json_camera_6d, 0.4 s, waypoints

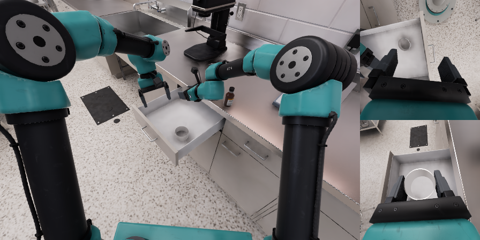R 30 -145 825, -61 -12 78, 71 -51 48, 60. L -99 -87 679, 23 85 47, -94 33 -13, 94. Camera 762, 0 -68 -74
{"right": {"position": [0.030, -0.145, 0.825], "rotation": [-0.346, -0.850, -0.396, 0.712, -0.513, 0.479], "gripper": 0.060}, "left": {"position": [-0.099, -0.087, 0.679], "rotation": [0.263, 0.411, -0.873, -0.936, 0.328, -0.127], "gripper": 0.094}}

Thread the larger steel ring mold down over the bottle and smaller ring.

{"right": {"position": [0.116, -0.180, 0.777], "rotation": [-0.308, -0.871, -0.384, 0.777, -0.463, 0.427], "gripper": 0.050}, "left": {"position": [-0.065, -0.054, 0.769], "rotation": [0.401, 0.140, -0.905, -0.819, 0.498, -0.285], "gripper": 0.094}}
